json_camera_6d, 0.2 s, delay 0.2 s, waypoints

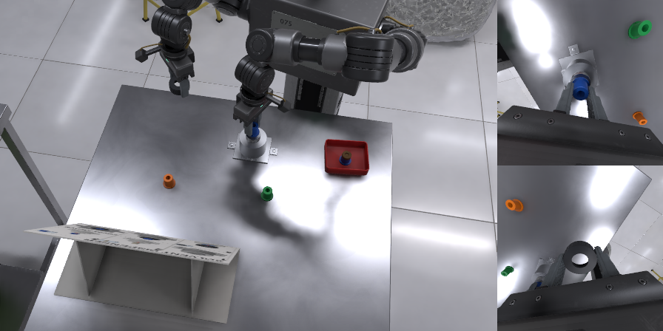R -186 -217 1388, -2 54 84, -50 -73 46, 53. L 10 -104 1402, -2 55 84, -61 66 -45, 25. Camera 1218, 2 -54 -84
{"right": {"position": [-0.186, -0.217, 1.388], "rotation": [-0.865, 0.409, -0.290, -0.501, -0.734, 0.459], "gripper": 0.053}, "left": {"position": [0.010, -0.104, 1.402], "rotation": [0.794, 0.519, -0.318, -0.608, 0.657, -0.445], "gripper": 0.025}}

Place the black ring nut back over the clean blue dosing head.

{"right": {"position": [-0.186, -0.217, 1.388], "rotation": [-0.864, 0.411, -0.291, -0.503, -0.733, 0.458], "gripper": 0.042}, "left": {"position": [0.010, -0.101, 1.407], "rotation": [0.684, 0.618, -0.388, -0.729, 0.564, -0.388], "gripper": 0.015}}
